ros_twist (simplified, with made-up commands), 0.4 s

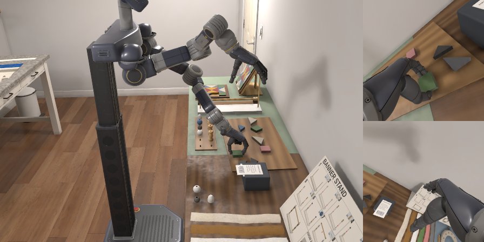R 545 -405 537, 3 0 -100, 100 -9 3, 96, tips 15 -12 123, 21 106 124, 4 106 125, -13 107 122, -28 104 102. L 559 -108 28, 1 0 -100, -100 -7 -1, 45, tips 15 -16 124, 24 -76 125, 6 -76 125, -9 -40 60, -21 -40 54. Base. Camera 344 -1651 1009, -4 89 -46, 100 2 -4

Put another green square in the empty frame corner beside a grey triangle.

right_twist: {linear: {x: 0.000, y: 0.000, z: 0.000}, angular: {x: 0.00, y: 0.00, z: 0.00}}
right_gripper: {position: 0.096}
right_thumb: {thumb_x: 0.000, thumb_y: 0.000, thumb_z: 0.000}
right_index: {index_x: 0.000, index_y: 0.000, index_z: 0.000}
right_middle: {middle_x: 0.000, middle_y: 0.000, middle_z: 0.000}
right_ring: {ring_x: 0.000, ring_y: 0.000, ring_z: 0.000}
right_little: {little_x: 0.000, little_y: 0.000, little_z: 0.000}
left_twist: {linear: {x: 0.000, y: 0.004, z: 0.054}, angular: {x: 0.00, y: 0.00, z: 0.00}}
left_gripper: {position: 0.030}
left_thumb: {thumb_x: 0.000, thumb_y: 0.000, thumb_z: 0.000}
left_index: {index_x: 0.000, index_y: 0.000, index_z: 0.000}
left_middle: {middle_x: 0.000, middle_y: 0.000, middle_z: 0.000}
left_ring: {ring_x: 0.000, ring_y: 0.000, ring_z: -0.004}
left_little: {little_x: 0.000, little_y: -0.001, little_z: -0.003}
cmd_vel: {linear: {x: 0.000, y: 0.000}, angular: {z: 0.000}}
